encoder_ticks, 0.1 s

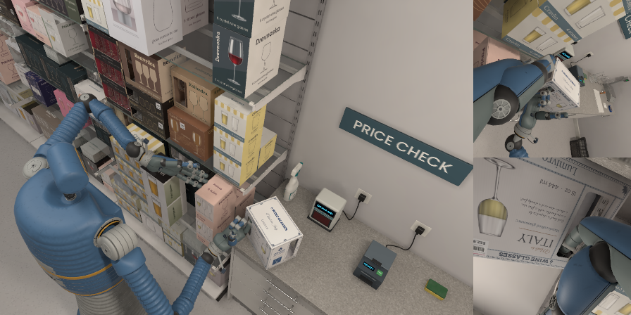R joints 169 139 -15 103 68 -61 -27, 563 -561 215, 19 -23 96, 98 -7 -21, 108, tips 31 -18 196, 27 167 198, 10 65 103, -19 60 95. L joints 105 26 82 127 42 27 -11, 430 -259 393, -36 -92 -16, -87 26 43, 46, tips 92 -165 118, 47 -229 155, 7 -245 163, -30 -226 162. Torso joints 350. Camera -297 -1078 1735, 57 40 -72, 62 -78 6
3972,3625,1874,3219,2822,1352,1737,108,31,-18,196,27,167,198,10,65,103,-19,60,95,3239,2342,2985,3497,2529,2359,1928,46,92,-165,118,47,-229,155,7,-245,163,-30,-226,162,350

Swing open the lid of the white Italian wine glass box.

3971,3626,1873,3219,2820,1348,1739,108,31,-18,196,27,167,198,10,65,104,-19,61,95,3239,2342,2985,3496,2529,2358,1928,45,92,-165,119,47,-229,155,8,-244,164,-31,-231,155,350
